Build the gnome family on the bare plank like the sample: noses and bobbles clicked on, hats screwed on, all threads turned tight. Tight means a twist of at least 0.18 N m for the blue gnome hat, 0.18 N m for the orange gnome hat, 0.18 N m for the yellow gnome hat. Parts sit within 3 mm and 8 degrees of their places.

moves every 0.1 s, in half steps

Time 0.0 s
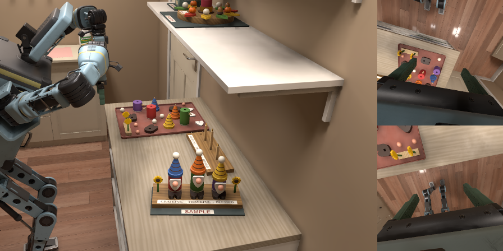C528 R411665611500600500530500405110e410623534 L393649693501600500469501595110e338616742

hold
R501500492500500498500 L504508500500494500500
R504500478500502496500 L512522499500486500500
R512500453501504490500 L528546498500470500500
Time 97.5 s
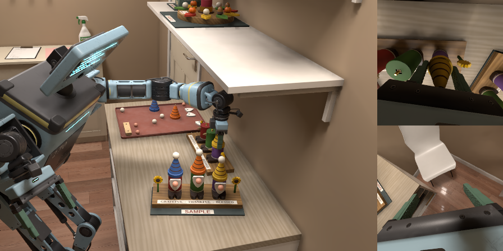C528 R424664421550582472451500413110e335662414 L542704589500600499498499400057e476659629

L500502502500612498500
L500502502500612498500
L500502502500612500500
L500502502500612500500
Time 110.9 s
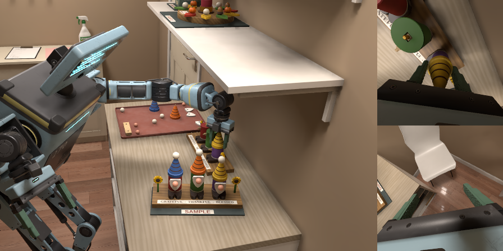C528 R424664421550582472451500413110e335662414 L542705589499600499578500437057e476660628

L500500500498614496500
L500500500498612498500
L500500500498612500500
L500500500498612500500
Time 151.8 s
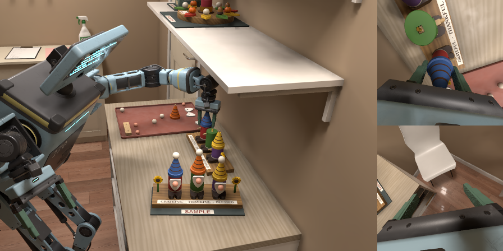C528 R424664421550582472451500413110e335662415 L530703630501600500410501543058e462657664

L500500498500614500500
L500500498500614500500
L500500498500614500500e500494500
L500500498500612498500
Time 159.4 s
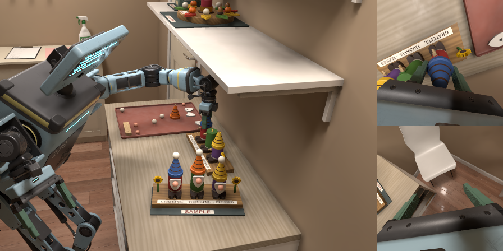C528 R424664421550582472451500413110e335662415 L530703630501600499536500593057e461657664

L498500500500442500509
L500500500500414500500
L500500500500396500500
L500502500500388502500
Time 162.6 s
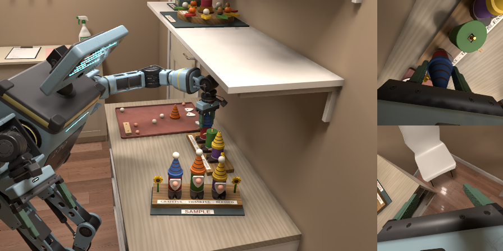C528 R424664421550582472451500413110e335662415 L530703630501600499419500441057e462658664

L500502498500610498500
L500502498500610498500
L500502498500606498500
L500502498502590500500
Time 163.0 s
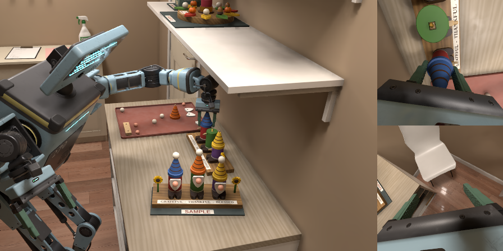C528 R424664421550582472451500413110e335662415 L530703630501600499402501520057e462658664

L500502498502566500500
L500500498500538500500
hold
hold
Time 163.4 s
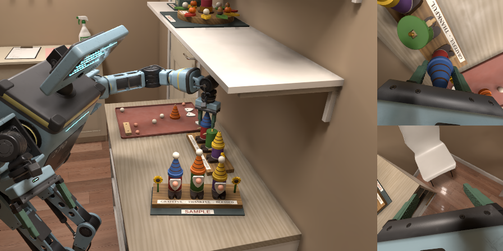C528 R424664421550582472451500413110e335662415 L530703630501600500413501549057e462658664

hold
L498502498500508500490
L498504498500518500500
L498504498500522500500
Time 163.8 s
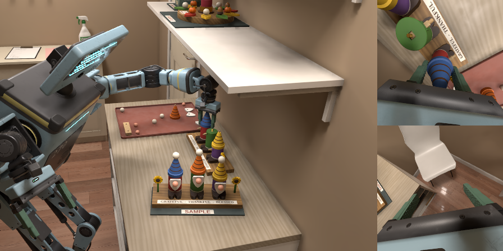C528 R424664421550582472451500413110e335662415 L530703630501600500416501555057e462658664

L498504498500520500500
L498504498500512500500
hold
hold
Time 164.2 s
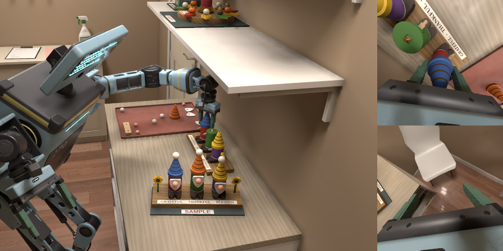C528 R424664421550582472451500413110e335662415 L530703630501600500421501561057e462658664

hold
L500500500500500500500
hold
hold
hold
L500500500500500500510
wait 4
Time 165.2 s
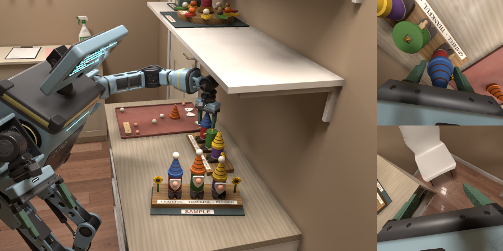C528 R424664421550582472451500413110e335662415 L530703630501600500421501561067e462658664

hold
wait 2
L500490500500502500500
L500474498
L500448500
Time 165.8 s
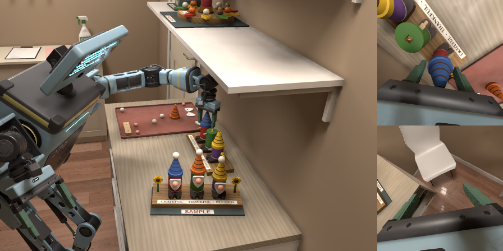C528 R424664421550582472451500413110e335662415 L530700630501600500422501562067e462657664

L500430504500498500500
L502432520500488500500
L503450542500476500500
L504484576500458502500
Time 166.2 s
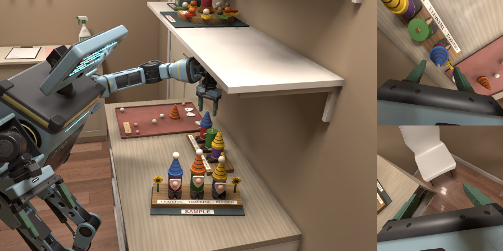C528 R424664421550582472451500413110e335662415 L531687634502600500416502554067e462652664

L504514600500444502500
L497534613500436500500
L483540610500430500506
L458544602500426500500
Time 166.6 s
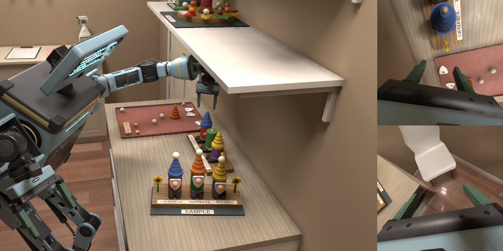C528 R424664421550582472451500413110e335662415 L529692658500600500400500509069e455654672

L437546591500426500500
L421546585500424500500
L410544579500422500500
L406546578500422500500
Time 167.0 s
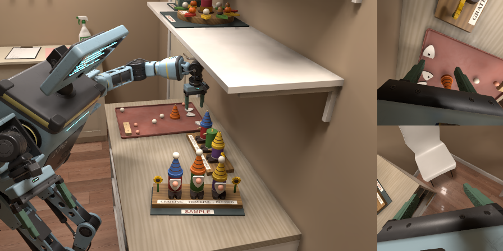C528 R424664421550582472451500413110e335662415 L513702677501600500412501453073e437658687

L406548578500422502500
L415548569500430502500
L428546558500440500500
L449536542500458500500
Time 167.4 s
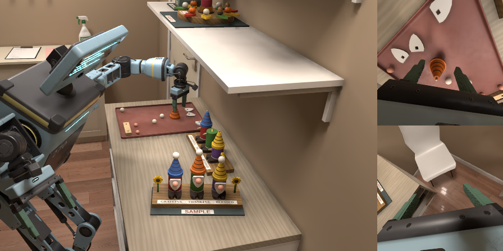C528 R424664421550582472451500413110e335662415 L494713693500600500449500414073e418658695

L472524524500476502500
L489512511500488502500
hold
L500500500
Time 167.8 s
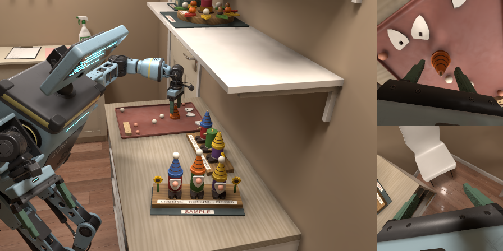C528 R424664421550582472451500413110e335662415 L491716696500600500459500409073e414657696

hold
hold
L502504498
L502508498
L500520500
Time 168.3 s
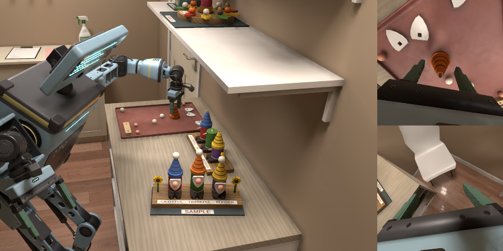C528 R424664421550582472451500413110e335662415 L491717696500600500459500409073e415657696

L500530500
L500534500
L500534500
L500526500
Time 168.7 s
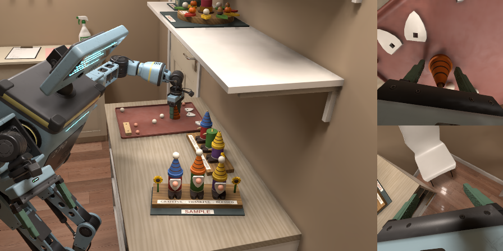C528 R424664421550582472451500413110e335662415 L491725696499600500459500409073e415658696

L500516500
hold
hold
L500500500500500498481
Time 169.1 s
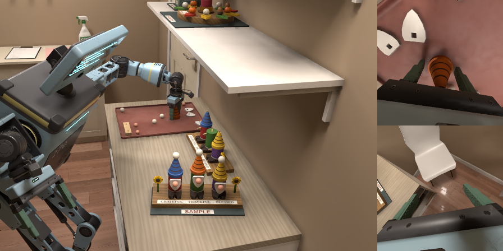C528 R424664421550582472451500413110e335662415 L491726696500600500459500409073e416658696

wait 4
L500500500500500500496
hold
hold
L502488496500498500500
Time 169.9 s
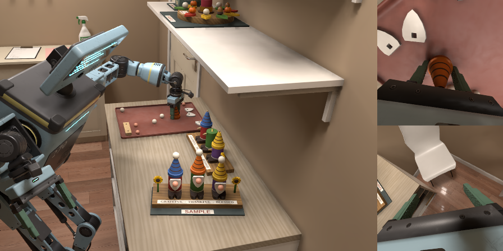C528 R424664421550582472451500413110e335662415 L491726696500600500459500409057e415658696

L505474490500494500500
L516456471500480500500
L526440450500462502500
L539430431500446502500
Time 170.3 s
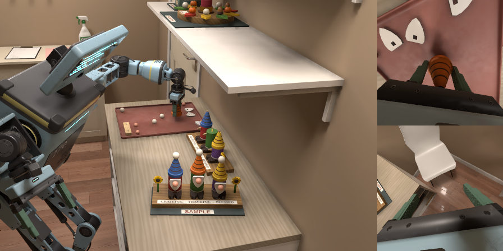C528 R424664421550582472451500413110e335662415 L494717690500600500474500403057e418658695

L547428414500436500500
Re500500498 L551426406502430500500e564498475
L551426406502428500500e574492470
L551426406500428500500e575486464
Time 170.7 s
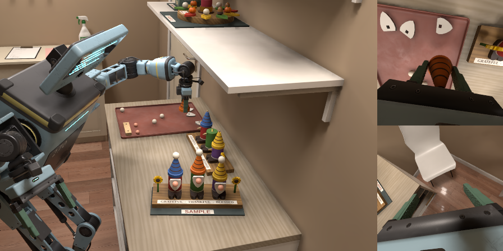C528 R424664421550582472451500413110e335662415 L505701670500600500525500403057e431657690

L551428406500428500500
L551426406500426500500
L549428406500428500500
L550434404502428500500
